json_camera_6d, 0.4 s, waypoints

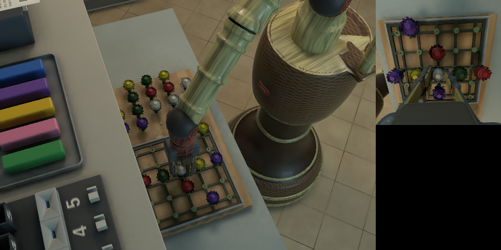R -20 136 1302, -2 51 86, -94 28 -19, 33. Camera 1272, 2 -51 -86
{"arm": {"position": [-0.020, 0.136, 1.302], "rotation": [0.341, 0.812, -0.474, -0.940, 0.283, -0.193], "gripper": 0.033}}

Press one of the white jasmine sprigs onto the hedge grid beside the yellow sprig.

{"arm": {"position": [-0.020, 0.135, 1.299], "rotation": [0.341, 0.811, -0.474, -0.940, 0.283, -0.192], "gripper": 0.025}}
